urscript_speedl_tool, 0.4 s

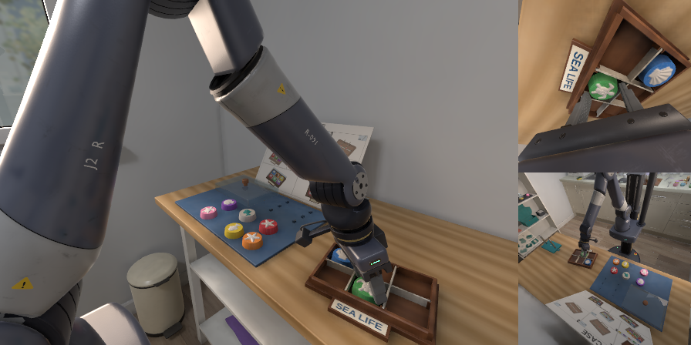R 198 349 352, 36 93 5, -13 0 99, 54. Base. Camera 388, -1 33 94, 100 3 0

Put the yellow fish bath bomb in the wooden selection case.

speedl(in_tool([-0.003, 0.037, -0.104, 0.00, 0.00, 0.00]), a=5)
rq_move(102)
set_base([0.000, 0.000, 0.000])
